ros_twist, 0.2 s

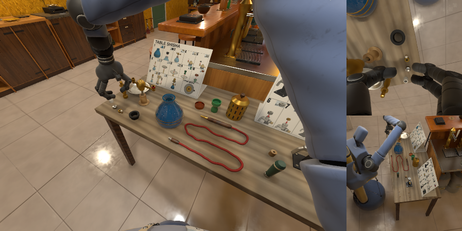R 680 306 143, 13 10 -99, -67 74 -1, 32, tips 0 -28 159, 15 26 160, -15 27 160. Head 2 45. Camera 137 2 540, 71 3 -71, 4 -100 0

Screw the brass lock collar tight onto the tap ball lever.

twist: {linear: {x: 0.034, y: 0.086, z: -0.215}, angular: {x: -0.28, y: 0.36, z: -0.23}}
gripper: {position: 0.032}
thumb: {thumb_x: 0.000, thumb_y: 0.000, thumb_z: 0.000}
index: {index_x: 0.000, index_y: 0.000, index_z: 0.000}
middle: {middle_x: 0.000, middle_y: 0.000, middle_z: 0.000}
head: {pan: 0.00, tilt: 0.00}
